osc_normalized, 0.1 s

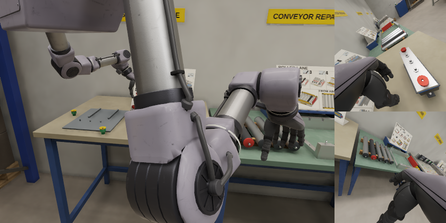R 401 -340 167, 0 0 -100, 100 0 0, 96, tips 15 -12 123, 26 105 124, 5 106 125, -16 106 122, -40 102 103. L 518 436 138, 0 -1 -100, -76 65 0, 44, tips 15 -17 125, 23 -77 126, 5 -77 125, -11 -40 66, -27 -38 60. Base. Camera -162 -480 444, 67 66 -33, 71 -70 2

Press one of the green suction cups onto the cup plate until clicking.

[0.000, 0.000, 0.000, 0.000, 0.000, 0.000, -1.00, 0.000, 0.000, 0.000, 0.000, 0.000, 0.000, 0.000, 0.000, 0.000, 0.000, 0.000, 0.000, 0.000, 0.000, 0.000, 0.076, 0.056, -0.069, -0.002, 0.004, 0.255, 0.08, 0.000, 0.000, 0.000, 0.000, 0.000, 0.000, 0.000, 0.000, 0.000, 0.000, 0.000, 0.000, 0.000, 0.000, 0.000, 0.000, 0.000, 0.000]
